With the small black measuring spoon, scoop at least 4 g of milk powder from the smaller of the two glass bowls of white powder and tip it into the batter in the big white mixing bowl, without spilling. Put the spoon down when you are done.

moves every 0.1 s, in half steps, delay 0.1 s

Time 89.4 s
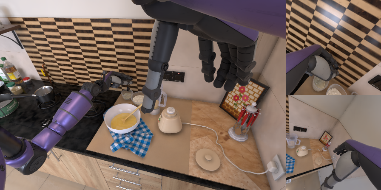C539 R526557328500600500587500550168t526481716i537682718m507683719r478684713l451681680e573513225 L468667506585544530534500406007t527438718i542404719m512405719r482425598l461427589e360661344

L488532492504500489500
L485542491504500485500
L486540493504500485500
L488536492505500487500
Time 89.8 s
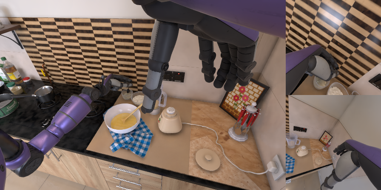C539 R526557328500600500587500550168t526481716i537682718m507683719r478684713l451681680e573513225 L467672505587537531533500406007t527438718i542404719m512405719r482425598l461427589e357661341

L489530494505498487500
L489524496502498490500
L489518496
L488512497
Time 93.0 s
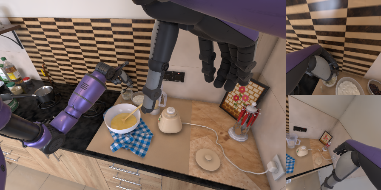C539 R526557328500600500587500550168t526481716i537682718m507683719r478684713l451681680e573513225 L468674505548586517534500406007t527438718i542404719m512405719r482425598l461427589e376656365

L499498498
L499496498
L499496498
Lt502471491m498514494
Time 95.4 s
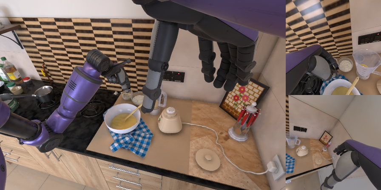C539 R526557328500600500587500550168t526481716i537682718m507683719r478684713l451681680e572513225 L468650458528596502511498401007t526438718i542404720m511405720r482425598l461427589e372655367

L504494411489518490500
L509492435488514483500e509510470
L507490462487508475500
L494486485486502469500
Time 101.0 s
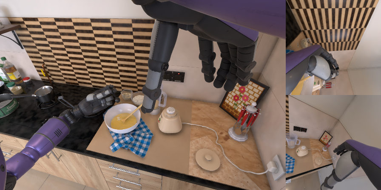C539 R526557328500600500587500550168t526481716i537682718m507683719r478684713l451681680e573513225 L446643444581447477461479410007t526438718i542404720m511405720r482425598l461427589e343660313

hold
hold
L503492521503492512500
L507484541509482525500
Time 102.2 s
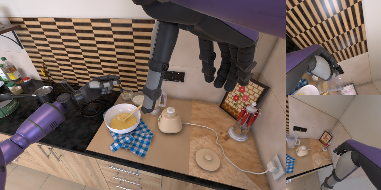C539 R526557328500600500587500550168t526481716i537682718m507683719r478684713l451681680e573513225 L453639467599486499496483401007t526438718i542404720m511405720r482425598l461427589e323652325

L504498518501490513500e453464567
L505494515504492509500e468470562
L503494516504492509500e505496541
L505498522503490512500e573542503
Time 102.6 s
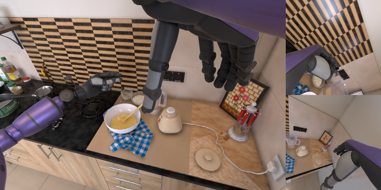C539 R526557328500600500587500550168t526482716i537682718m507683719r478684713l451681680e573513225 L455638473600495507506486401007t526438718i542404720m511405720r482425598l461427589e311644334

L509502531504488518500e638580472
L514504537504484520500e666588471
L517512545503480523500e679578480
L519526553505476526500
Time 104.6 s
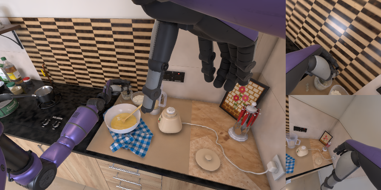C539 R526557328500600500587500550168t526481716i537682718m507683719r478684713l451681680e573513225 L464678507584527548548505413007t527438718i543404719m511405720r482425598l461427589e378665327

L487508495
L482502493
L479498492
L479498492
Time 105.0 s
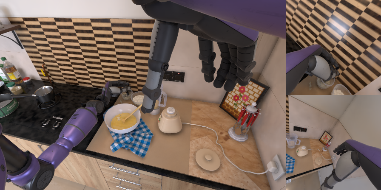C539 R526557328500600500587500550168t526482716i537682718m507683719r478684713l451681680e573513225 L461680506583527548549505413007t527438718i543404719m511405720r482425598l461427589e376665326

L480500494
L482500495498500501500
L495498498496500511500
L507496501493500523500
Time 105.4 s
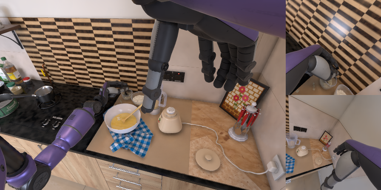C539 R526557328500600500587500550168t526481716i537682718m507683719r478684713l451681680e573513225 L458681505583528548549504413007t527438718i543404719m511405720r482425598l461427589e373665324

L518496507491500530500e576498523
L526498508488500533500e583496529
L526500508487500536500e591494534
L524500509489500535500e589490538
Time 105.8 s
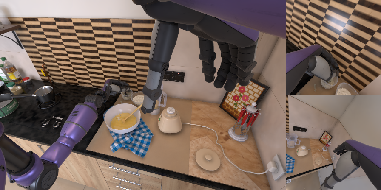C539 R526557328500600500587500550168t526482716i537682718m507683719r478684713l451681680e573513225 L461682506576547545547508412007t527438718i543404719m511405720r482425598l461427589e383665326

L524500509488500533500e567488547
L523496507488500533500e541488558
L521494508488502533500e522488569
L518492507488502533500e510486577
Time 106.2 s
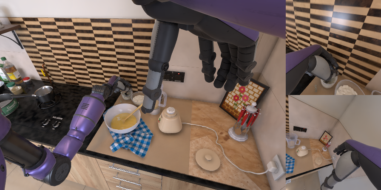C539 R526557328500600500587500550168t526481716i537682718m507683719r478684713l451681680e573513225 L465683508561569540546511412007t527438718i543404719m511405720r482425598l461427589e394663333

L515486504492502527500e505486572
L512480501494502520500e503486562
L508474499494504511500e489488559
L502466499495506504500e473486562
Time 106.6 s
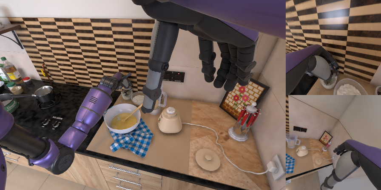C539 R526557328500600500587500550168t526482716i537682718m507683719r478684713l451681680e573513225 L467682508544582536544515411007t527438718i543404719m511405720r482425598l461427589e393662345

L499464498494506501500e462484567
L499460498493506499500i496513495m498515492e461480572
L501472497e478484555
L501488497497506499500
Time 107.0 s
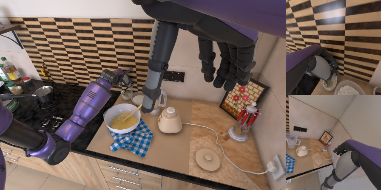C539 R526557328500600500587500550168t526481716i537682718m507683719r478684713l451681680e573513225 L468675508542585532542513410007t527438718i543404719m511405720r482425598l461427589e384659355

Li497514495m500514494
L500498500
hold
hold
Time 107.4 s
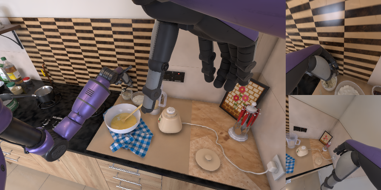C539 R526557328500600500587500550168t526482716i537682718m507683719r478684713l451681680e573513225 L468674508543585530540512409007t527438718i542403720m511405720r482425598l461427589e382659358

hold
L497496497m499515492
hold
hold
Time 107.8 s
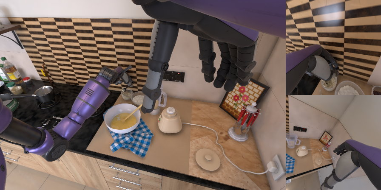C539 R526557328500600500587500550168t526481716i537682718m507683719r478684713l451681680e573513225 L468673508543585530540512409007t527438718i542404720m511405720r482425598l461427589e382659358

L497498499
hold
L498494495498500501500
L499484478497502503500
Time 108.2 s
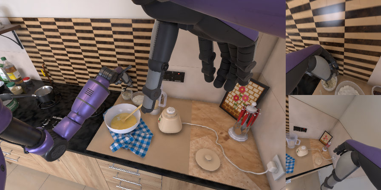C539 R526557328500600500587500550168t526481716i537682718m507683719r478684713l451681680e573513225 L468673508543585530540512409007t527438718i542404720m511405720r482425598l461427589e381659358

L501474467494504507500
L500468461493506510500
L499468459493506510500
L500468456491506510500
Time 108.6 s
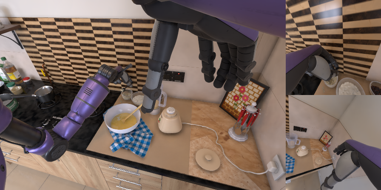C539 R526557328500600500587500550168t526481716i537682718m507683719r478684713l451681680e572513225 L468669502540587527537511408007t527438718i542404720m511405720r482425598l461427589e382659358

L502468455492508512500
L503464453490508513500
L501464447489510514500e522486536
L501462443488510512500e520486535
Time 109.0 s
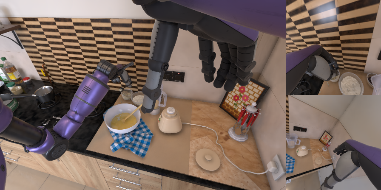C539 R526557328500600500587500550168t526481716i537682718m507683719r478684713l451681680e573513225 L468662492534592522533510406007t527438718i542404720m511405720r482425598l461427589e383658359

L499464439490512511500
L501464432489514509500
L499466424486514508500
L499468418485516506500
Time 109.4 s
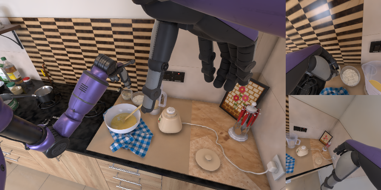C539 R526557328500600500587500550168t526481716i537682718m507683719r478684713l451681680e573513225 L468655478528595515525508404007t527438718i542404720m511405720r482425598l461427589e382657361

L499474413486520502500e510498509
L498482407485524496500e501502493
L497490403483524492500e500506480
L501492403483524490500e507508475
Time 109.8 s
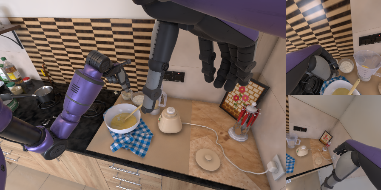C539 R526557328500600500587500550168t526482716i537682718m507683719r478684713l451681680e573513225 L468649459528596504513501401007t527438718i542404720m511405720r482425598l461427589e380658359

L505494413484520488500e504508479
L509492435486514482500e492504491
L504490459488508477500e483504492
L493488484487504471500e470502491
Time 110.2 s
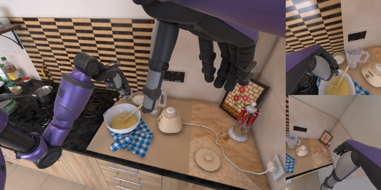C539 R526557328500600500587500550168t526482716i537682718m507683719r478684713l451681680e573513225 L470647440537592492499492400007t527438718i542404720m511405720r482425598l461427589e375661350

L483486496487502464500e458500488
L476486504488500462500e445498485
L474488505488498462500e445498478
L472490506488498464500e442496473
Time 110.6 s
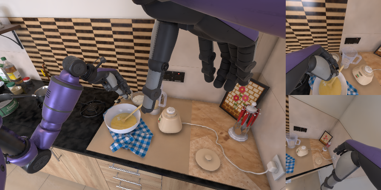C539 R526557328500600500587500550168t526481716i537682718m507683719r478684713l451681680e573513225 L469644438558580484493485401007t527438718i542404720m511405720r482425598l461427589e363661345

L472492506490498463500e444494468
L472494506490498463500e445494465
L469498505490496463500e436488469
L470498507490496463500e431484471
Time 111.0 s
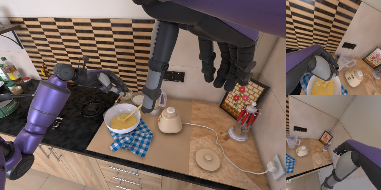C539 R526557328500600500587500550168t526481716i537682718m507683719r478684713l451681680e573513225 L466641439577560477487479403007t527438718i542404720m511405720r482425598l461427589e347660336

L469500505490496463500e449486468
L469502505488496464500e458486468
L470504507488496464500e467488471
L470506507488496464500e470488476
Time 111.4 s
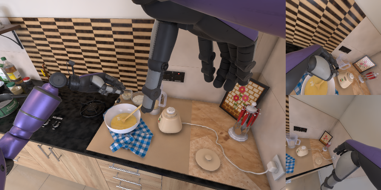C539 R526557328500600500587500550168t526481716i537682718m507683719r478684713l451681680e573513225 L461639440589536473481476405007t527438718i542404720m511405720r482425598l461427589e330655328

L470508507488496464500e480494480
L470510507488496464500e483494486
L472512506488496464500e486494493
L474514505488496464500e497498497
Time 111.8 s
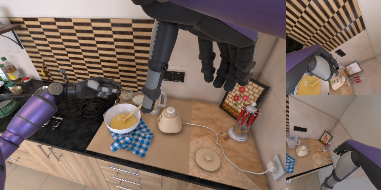C539 R526557328500600500587500550168t526481716i537682718m507683719r478684713l451681680e573513225 L456638441596508472474475407007t527438718i542404720m511405720r482425598l461427589e322651322

L476516504487496464500e509506500
L476518504487498464500e524514500
L478520505487498466500e553526496
L480520504487498466500e578534494
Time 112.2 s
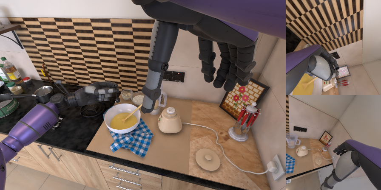C539 R526557328500600500587500550168t526481716i537682718m507683719r478684713l451681680e573513225 L451639443594479473469476408007t527438718i542404720m511405720r482425598l461427589e323652317

L483518505488500464500e590536496
L484520503488500464500
L487518501491500469500
L494510501
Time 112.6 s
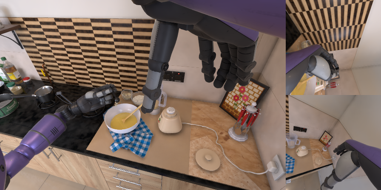C539 R526557328500600500587500550168t526481716i537682718m507683719r478684713l451681680e573513225 L447641444585453476463478410007t527438718i542404720m511405720r482425598l461427589e339659312

L499500498498502496500
L499496498
hold
hold
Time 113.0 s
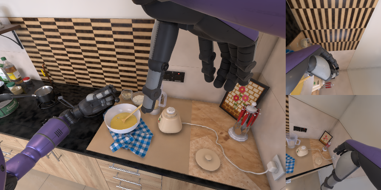C539 R526557328500600500587500550168t526481716i537682718m507683719r478684713l451681680e573513225 L446642444581446477461479410007t527438718i542404720m511405720r482425598l461427589e344660312

hold
L499500498
hold
hold
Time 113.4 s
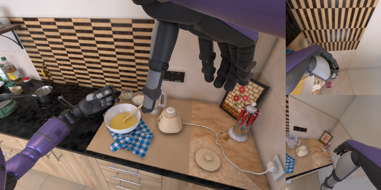C539 R526557328500600500587500550168t526481716i537682718m507683719r478684713l451681680e573513225 L446642444582447477461478411007t527438718i542404720m511405720r482425598l461427589e344660312

hold
hold
hold
hold
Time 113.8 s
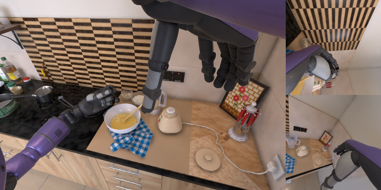C539 R526557328500600500587500550168t526482716i537682718m507683719r478684713l451681680e573513225 L446643444582447477461478411007t527438718i542404720m511405720r482425598l461427589e344660312

hold
hold
hold
hold
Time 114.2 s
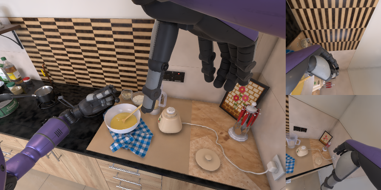C539 R526557328500600500587500550168t526481716i537682718m507683719r478684713l451681680e573513225 L446642444582447477461478411007t527438718i542404720m511405720r482425598l461427589e344660312

hold
hold
hold
hold
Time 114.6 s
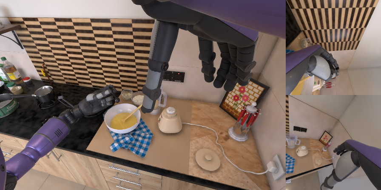C539 R526557328500600500587500550168t526481716i537682718m507683719r478684713l451681680e573513225 L446642444582447477461478411007t527438718i542404720m511405720r482425598l461427589e344660312

hold
hold
hold
hold
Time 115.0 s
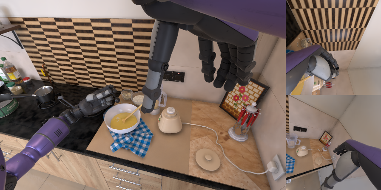C539 R526557328500600500587500550168t526481716i537682718m507683719r478684713l451681680e573513225 L446642444582447477461478411007t527438718i542404720m511405720r482425598l461427589e344660312

hold
hold
hold
hold
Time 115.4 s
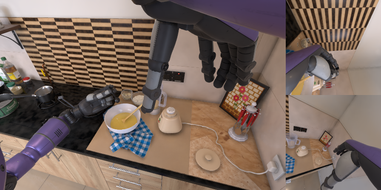C539 R526557328500600500587500550168t526481716i537682718m507683719r478684713l451681680e573513225 L446642444582447477461478411007t527438718i542404720m511405720r482425598l461427589e344660312

hold
hold
hold
hold
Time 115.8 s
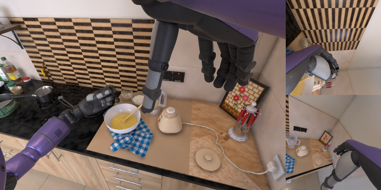C539 R526557328500600500587500550168t526481716i537682718m507683719r478684713l451681680e573513225 L446642444582447477461478411007t527438718i542404720m511405720r482425598l461427589e344660312

hold
hold
hold
hold
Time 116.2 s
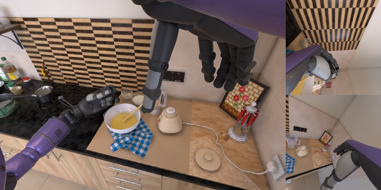C539 R526557328500600500587500550168t526481716i537682718m507683719r478684713l451681680e573513225 L446642444582447477461478411007t527438718i542404720m511405720r482425598l461427589e344660312

hold
hold
hold
Lt503473491
